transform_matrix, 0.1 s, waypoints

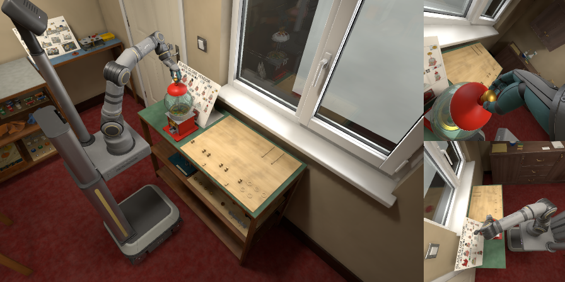R 459 0 1183, 1 3 -100, 4 -100 -3, 23, tips 12 22 104, 20 58 105, 5 57 105. Base. Camera -182 -959 1920, 47 49 -74, 73 -69 0
matrix: 0.999 0.038 0.008 0.459 0.038 -0.999 0.025 0.000 0.009 -0.025 -1.000 1.183; gripper: 0.023; thumb: 0.012 0.022 0.104; index: 0.020 0.058 0.105; middle: 0.005 0.057 0.105
base: 0.000 0.000 0.000

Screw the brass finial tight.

matrix: 0.966 -0.258 0.005 0.460 -0.258 -0.966 -0.003 -0.001 0.005 0.002 -1.000 1.182; gripper: 0.025; thumb: 0.013 0.021 0.104; index: 0.020 0.060 0.105; middle: 0.005 0.059 0.105
